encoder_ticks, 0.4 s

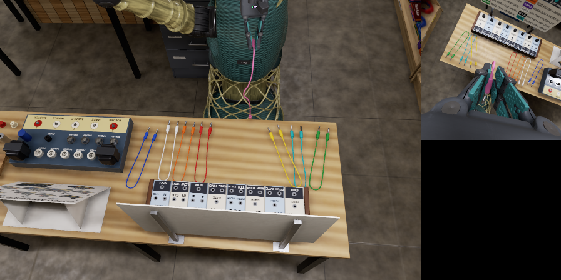R joints 145 30 96 115 122 94 84, 441 34 1336, 44 4 -90, 10 -100 0, 12. Torso joints 524. Base. Camera 1233 19 2160, -46 -10 -88, -8 99 -7
3701,2388,3135,3360,3436,3121,3000,12,524,0,0,2048

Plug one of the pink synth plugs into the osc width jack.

3702,2388,3136,3360,3436,3121,3000,0,524,0,0,2048
